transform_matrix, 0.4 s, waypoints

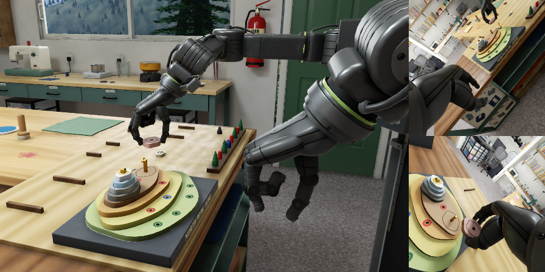R 611 -77 135, 0 -1 -100, 100 -9 0, 36, tips 14 14 104, 20 62 106, 5 62 105, -8 34 51, -18 34 46. L 508 346 182, 0 0 -100, -73 68 0, 14, tips 12 -21 104, 13 -58 106, 6 -37 62, -8 -34 55, -18 -33 50. Base. Camera 663 649 366, -22 -93 -30, -97 23 1
right matrix: 0.092 0.996 -0.002 0.611 0.996 -0.092 -0.007 -0.077 -0.007 -0.001 -1.000 0.135; gripper: 0.036; thumb: 0.014 0.014 0.104; index: 0.020 0.062 0.106; middle: 0.005 0.062 0.105; ring: -0.008 0.034 0.051; little: -0.018 0.034 0.046
left matrix: -0.681 -0.732 0.002 0.508 -0.732 0.681 -0.001 0.346 -0.001 -0.003 -1.000 0.182; gripper: 0.014; thumb: 0.012 -0.021 0.104; index: 0.013 -0.058 0.106; middle: 0.006 -0.037 0.062; ring: -0.008 -0.034 0.055; little: -0.018 -0.033 0.050
base: 0.000 0.000 0.000

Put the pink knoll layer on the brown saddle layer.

right matrix: 0.367 0.930 0.006 0.627 0.930 -0.367 -0.005 -0.040 -0.003 0.007 -1.000 0.131; gripper: 0.021; thumb: 0.013 0.019 0.104; index: 0.020 0.059 0.105; middle: 0.005 0.061 0.105; ring: -0.008 0.035 0.051
left matrix: -0.681 -0.732 0.003 0.508 -0.732 0.681 -0.002 0.345 0.000 -0.004 -1.000 0.182; middle: 0.005 -0.036 0.061
